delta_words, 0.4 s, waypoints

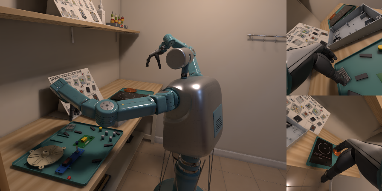R 89 200 1294, 0 100 0, -80 0 60, 96, tips 15 -12 123, 21 106 124, 4 106 125. L -365 441 888, 0 100 0, -4 0 -100, 64, tips 14 8 124, 21 -71 126, 4 -71 125. Base. Camera 529, 2 32 95, 100 -6 0

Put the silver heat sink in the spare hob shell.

R right 0 L left 13 down 38 near 32 ccw 4 open 1t499500500m500500500 B500500500
